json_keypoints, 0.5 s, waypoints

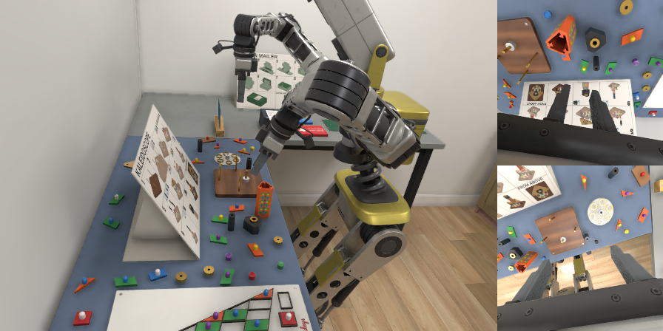R 346 -224 300, 0 0 -100, -10 -99 0, 91. L 324 71 194, 37 -12 -92, 32 95 1, 31. Base. Camera 489 899 675, -15 -86 -49, -99 12 9
{"right": {"points": [346.4, -224.1, 420.4, 352.0, -168.9, 300.4, 340.8, -279.3, 300.5]}, "left": {"points": [280.2, 85.6, 304.9, 332.4, 95.6, 194.3, 315.9, 47.1, 194.0]}, "base": [0.0, 0.0, 0.000]}

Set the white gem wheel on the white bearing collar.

{"right": {"points": [357.5, -274.6, 290.8, 372.5, -244.7, 170.8, 341.6, -304.1, 170.8]}, "left": {"points": [317.6, 111.1, 292.1, 352.9, 103.9, 174.5, 304.4, 79.6, 173.9]}, "base": [-0.1, 0.0, 0.000]}
